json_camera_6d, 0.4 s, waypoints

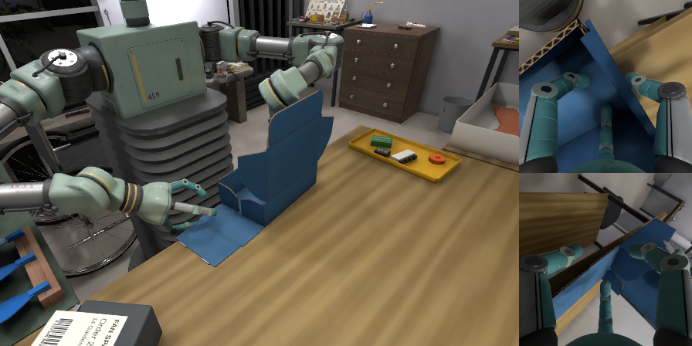R -135 88 724, 78 22 59, 45 -85 -28, 70, tips 0 -43 146, 37 22 146, -37 22 147. L 79 3 826, 15 78 61, 68 -53 51, 54, tips 0 37 147, 28 -15 145, -32 -17 146. Base. Camera 485, -5 -83 -56
{"right": {"position": [-0.135, 0.088, 0.724], "rotation": [-0.436, -0.485, 0.758, 0.453, -0.846, -0.281], "gripper": 0.070, "thumb": [0.000, -0.043, 0.146], "index": [0.037, 0.022, 0.146], "middle": [-0.037, 0.022, 0.147]}, "left": {"position": [0.079, 0.003, 0.826], "rotation": [-0.722, -0.339, 0.603, 0.676, -0.530, 0.512], "gripper": 0.054, "thumb": [0.000, 0.037, 0.147], "index": [0.028, -0.015, 0.145], "middle": [-0.032, -0.017, 0.146]}, "base": [0.000, 0.000, 0.000]}

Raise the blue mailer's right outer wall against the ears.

{"right": {"position": [-0.115, 0.076, 0.706], "rotation": [-0.520, -0.458, 0.721, 0.428, -0.870, -0.243], "gripper": 0.071, "thumb": [0.000, -0.043, 0.146], "index": [0.037, 0.021, 0.146], "middle": [-0.038, 0.022, 0.147]}, "left": {"position": [0.078, 0.011, 0.836], "rotation": [-0.722, -0.352, 0.595, 0.676, -0.540, 0.500], "gripper": 0.060, "thumb": [0.000, 0.033, 0.146], "index": [0.040, -0.022, 0.149], "middle": [-0.029, -0.021, 0.147]}, "base": [0.000, 0.000, 0.000]}
